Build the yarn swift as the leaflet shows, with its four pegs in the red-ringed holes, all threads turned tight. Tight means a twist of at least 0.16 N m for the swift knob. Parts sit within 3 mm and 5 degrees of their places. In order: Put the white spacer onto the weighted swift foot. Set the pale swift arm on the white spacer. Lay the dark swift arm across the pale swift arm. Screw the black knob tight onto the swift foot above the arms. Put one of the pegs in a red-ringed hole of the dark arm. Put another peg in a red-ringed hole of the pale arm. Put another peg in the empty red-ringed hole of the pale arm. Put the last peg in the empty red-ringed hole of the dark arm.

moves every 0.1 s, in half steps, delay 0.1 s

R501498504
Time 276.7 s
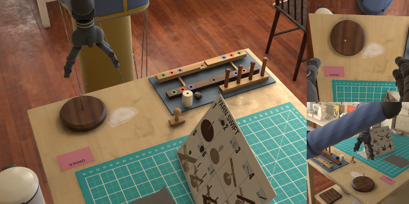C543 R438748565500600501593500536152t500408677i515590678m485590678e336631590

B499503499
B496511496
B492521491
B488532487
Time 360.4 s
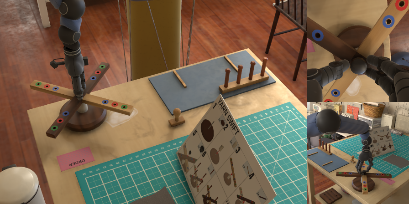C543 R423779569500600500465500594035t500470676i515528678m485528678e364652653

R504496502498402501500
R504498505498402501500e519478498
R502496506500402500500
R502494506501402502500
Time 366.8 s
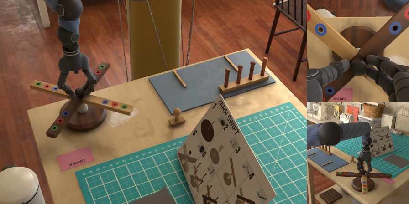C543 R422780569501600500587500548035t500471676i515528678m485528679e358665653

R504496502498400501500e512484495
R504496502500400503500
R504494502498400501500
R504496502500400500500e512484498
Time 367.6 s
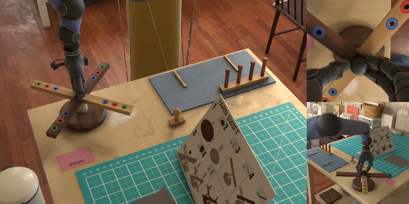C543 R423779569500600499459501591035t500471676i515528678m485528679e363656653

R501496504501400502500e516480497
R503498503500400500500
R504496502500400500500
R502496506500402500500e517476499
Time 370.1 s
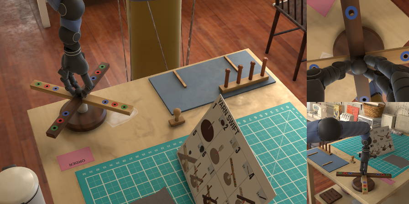C543 R423780569500600500422500562023t500477676i515522678m485522678e360662653

R501496504499594498500e497514497
R501496504499596498500
R501496504499598498500
R501496504500598500500e496522495
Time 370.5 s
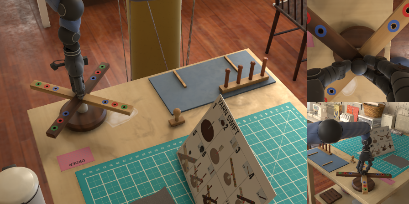C543 R422780568500600499490501599023t500476676i515521678m485522678e358666653

R501496504500594500500
R503496503500584500500e499514496
R501496504499572498500e500506497
R502496506500558500500
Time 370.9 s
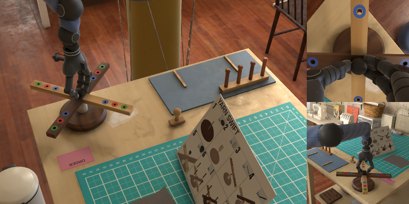C543 R422780569500600500553500585023t500476676i515521677m485522678e357668653

R503496503500548500500
R503496503500538500500t500520492i500486495
R503496503500528500500e502504499
R503496503500514500500
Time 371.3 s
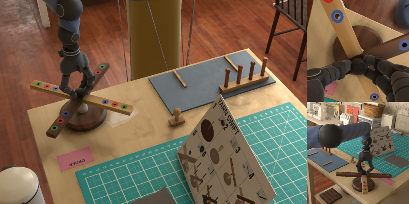C543 R422780569500600500576500565023t500476676i515521677m485522678e357669652

hold
hold
R503496503500502500500t500513495i500491497m500490496
R503496503500504500500t500503499i500498499m500497499e506492498
Rt500499500i500501500m500501500
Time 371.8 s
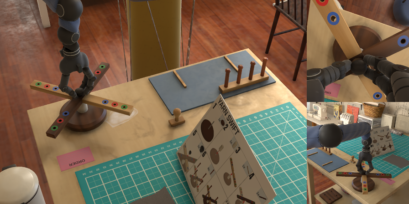C543 R422780569500600500580500560023t500476676i515521677m485522678e357667653

Rt500498500i500502500m500502500
Rt500497500i500504500m500503500
Rt500496500i500506500m500506500
Rt500495500i500507500
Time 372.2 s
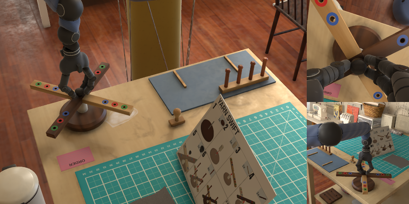C543 R422780569500600500581500559028t500473676i515523678m485524678e358667653

Rt500497500i500505500
R503494503
R503486503
R503478503t500504500i500497500m500496500
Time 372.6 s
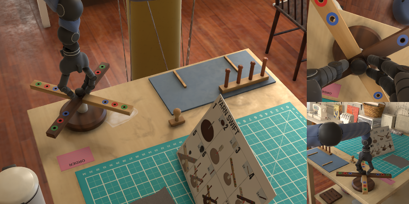C543 R422779569500600500581500559038t500469676i515529678m485529678e358667653

R503468503t500503500i500498500m500498500
R505462503t500509498i500494499m500493499
R518466506t500502500i500499500m500499500e514472499
R537476511500498500500t500508498i500494499m500494499e528460493
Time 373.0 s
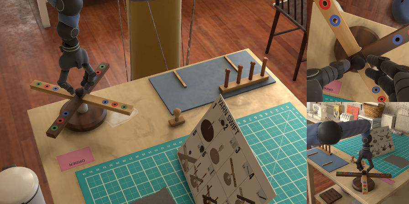C543 R423773569500600500581500559029t500475676i515526677m485525678e358662654

R562480516500494500500t500498501i500500501m500501501e536468484
R583484520500488500500e539484475
R596490522500480500500e546490470
R603494524500474500500e551492468
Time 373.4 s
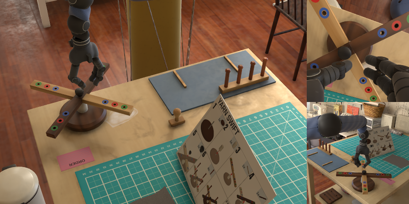C543 R434770571500600500578500562027t500475676i515525678m485524678e364657651

R607492526500470500500e556492467
R607492526500470500500t500499500e559492467
R607494526500470500500e561492468
R607496526500468500500e564492468
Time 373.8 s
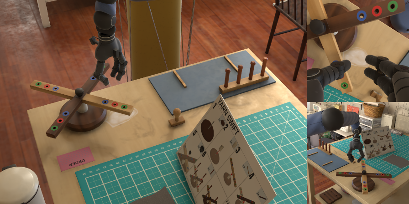C543 R459769577499600500561501579029t500473676i515525678m485525678e380653643

R607498526502468499500e567494468
R607498526502468499500e568494470
R606498525499468498500e570496471
R606496525499470498500e572496474
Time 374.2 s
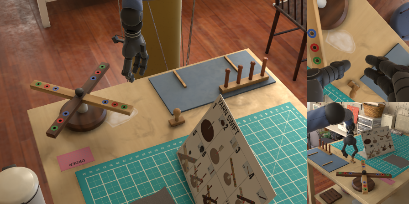C543 R482769582499600500541500591030t500473676i515525678m485525678e396650636

R605496527500470500500e576496476
R607496526500468500500e582496477
R608496525500468500500e583496478
R606496525500470497500e583498481
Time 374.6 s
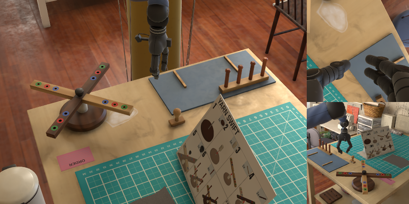C543 R504769587499600500518501598030t500473676i515525678m485525678e414648632

R605496527500470497500
R604498526500468500500
R607498526500468500500
R607498526499468498500e593500494
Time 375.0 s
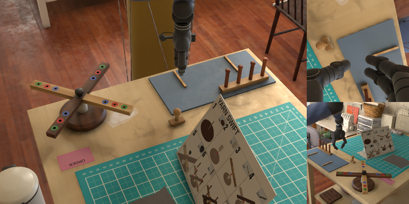C543 R524769591499600500498500600030t500473676i515525678m485525678e428647629

R607498526499470498500e591498498
R607498526499470498500e595500499
R604500526500470500500
R598502525500474500500
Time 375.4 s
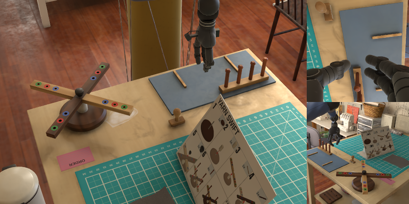C543 R547769596500600500475500597030t500473676i515525678m485525678e449646629

R586504523499482498500
R572506518499490498500
R553508514499494498500
R540512511
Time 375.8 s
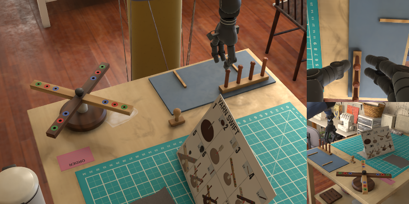C543 R567771601499600500461500592030t500473676i515525678m485525678e468648630

R522512508
R508512504
R501506502
hold
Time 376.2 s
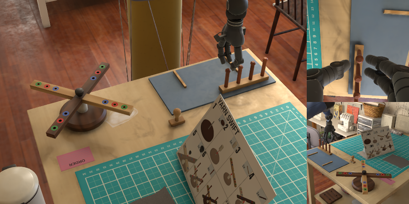C543 R570774602500600500460500592030t500473676i515525678m485525678e471651630

hold
R503498503
R503498503
hold
R501500502
